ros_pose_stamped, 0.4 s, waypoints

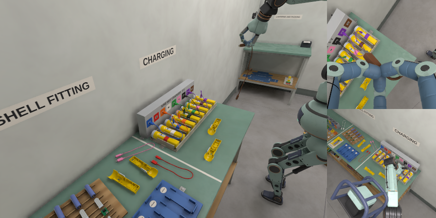R 435 219 456, 37 -26 -89, -93 -13 -35, 0, tips 0 -9 131, 8 1 133, -8 1 133. Base. Camera 207 1292 679, 52 -67 -53, -80 -59 -4
pose: {position: {x: 0.4350, y: 0.2192, z: 0.4558}, orientation: {x: -0.716, y: 0.659, z: -0.230, w: 0.031}}
gripper: {position: 0.0001}
thumb: {thumb_x: 0.0000, thumb_y: -0.0088, thumb_z: 0.1307}
index: {index_x: 0.0076, index_y: 0.0013, index_z: 0.1331}
middle: {middle_x: -0.0075, middle_y: 0.0012, middle_z: 0.1331}
base: {forward: 0.0000, left: 0.0000, turn_left: 0.000}

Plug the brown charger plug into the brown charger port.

gripper: {position: 0.0000}
thumb: {thumb_x: 0.0000, thumb_y: -0.0022, thumb_z: 0.1262}
index: {index_x: -0.0078, index_y: -0.0044, index_z: 0.1210}
middle: {middle_x: 0.0079, middle_y: -0.0047, middle_z: 0.1212}
base: {forward: 0.0000, left: 0.0001, turn_left: 0.000}
